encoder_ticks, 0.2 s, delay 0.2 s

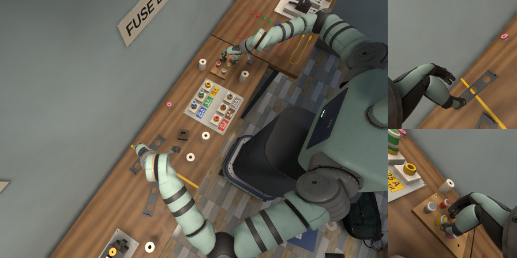R joints 47 61 -48 114 62 -81 81, 513 -222 65, 0 0 -100, 100 8 0, 31, tips 13 17 105, 18 61 105, 3 61 105. L joints 43 69 -25 95 85 -78 44, 569 374 150, 0 0 -100, -99 10 0, 45, tips 12 -11 104, 18 -69 105, 3 -68 105. Torso joints 249. Base. Camera 370 397 860, 14 -27 -95, -86 -51 2
2585,2746,1498,3342,2758,1128,2966,31,13,17,105,18,61,105,3,61,105,2538,2833,1764,3124,3018,1160,2547,45,12,-11,104,18,-69,105,3,-68,105,249,0,0,2048

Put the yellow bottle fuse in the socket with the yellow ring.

2567,2730,1489,3328,2722,1147,2962,16,13,26,105,18,54,105,3,54,105,2537,2833,1764,3124,3018,1160,2547,46,12,-10,104,18,-69,105,3,-69,105,249,0,0,2048
